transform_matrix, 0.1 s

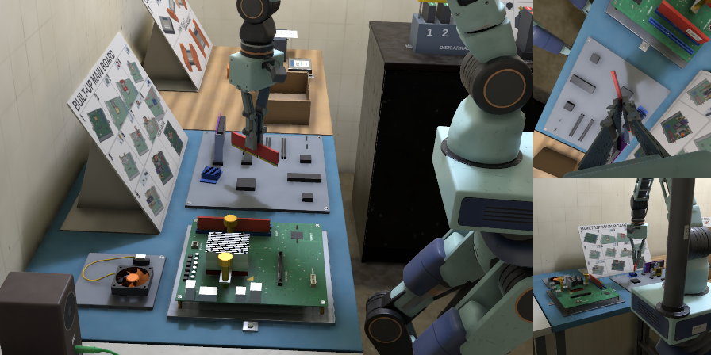R 469 -67 117, 1 0 -100, 62 78 0, 4. Base. Camera 344 1208 727, 7 -88 -48, -100 -9 3
matrix: -0.783 0.622 0.007 0.469 0.622 0.783 -0.002 -0.067 -0.007 0.003 -1.000 0.117; gripper: 0.004
base: 0.000 0.000 0.000

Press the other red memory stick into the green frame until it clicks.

matrix: -0.914 0.406 0.007 0.474 0.406 0.914 0.000 -0.011 -0.006 0.003 -1.000 0.118; gripper: 0.000
